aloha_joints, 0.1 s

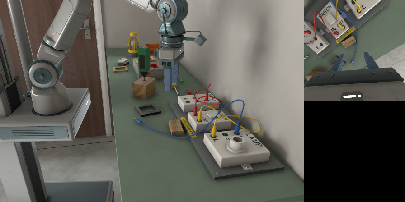R joints -7 29 -45 88 21 72 -18, 542 -214 191, 2 0 -100, -38 -92 -1, 60. Torso joints 465. Base. Camera 463 -960 482, 2 90 -43, 100 -2 -1
[-0.122, 0.499, -0.779, 1.527, 0.371, 1.250, -0.314, 0.54, 0.465, 0.000, 0.000, 0.000]

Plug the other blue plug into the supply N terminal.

[-0.156, 0.514, -0.792, 1.580, 0.370, 1.318, -0.188, 0.54, 0.465, 0.000, 0.000, 0.000]
